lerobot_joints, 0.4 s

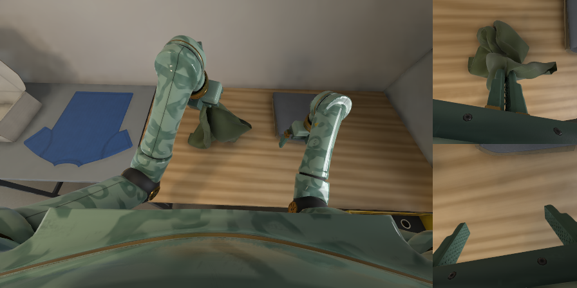R joints 19 -5 15 100 108 151 100, 415 -302 904, 0 0 -100, 0 -100 0, 110. L joints 32 -7 -29 115 72 -158 84, 456 37 1080, 42 -16 -89, -32 -95 2, 4. Torso joints 435. Base. Camera 103 2 1454, 49 1 -87, 2 -100 0
{"right_j1.pos": 18.7, "right_j2.pos": -4.8, "right_j3.pos": 15.5, "right_j4.pos": 100.2, "right_j5.pos": 108.3, "right_j6.pos": 150.6, "right_j7.pos": 100.1, "right_grip.pos": 100, "left_j1.pos": 31.6, "left_j2.pos": -6.9, "left_j3.pos": -29.0, "left_j4.pos": 114.6, "left_j5.pos": 72.5, "left_j6.pos": -157.9, "left_j7.pos": 83.6, "left_grip.pos": 3, "t1.pos": 434.9, "forward.pos": 0.0, "left.pos": 0.0, "turn_left.pos": 0.0}

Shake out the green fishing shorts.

{"right_j1.pos": 18.7, "right_j2.pos": -4.8, "right_j3.pos": 15.5, "right_j4.pos": 100.3, "right_j5.pos": 108.4, "right_j6.pos": 150.5, "right_j7.pos": 100.1, "right_grip.pos": 100, "left_j1.pos": 43.7, "left_j2.pos": -0.7, "left_j3.pos": -31.5, "left_j4.pos": 120.4, "left_j5.pos": 84.2, "left_j6.pos": -157.2, "left_j7.pos": 88.6, "left_grip.pos": 0, "t1.pos": 435.0, "forward.pos": 0.0, "left.pos": 0.0, "turn_left.pos": 0.0}
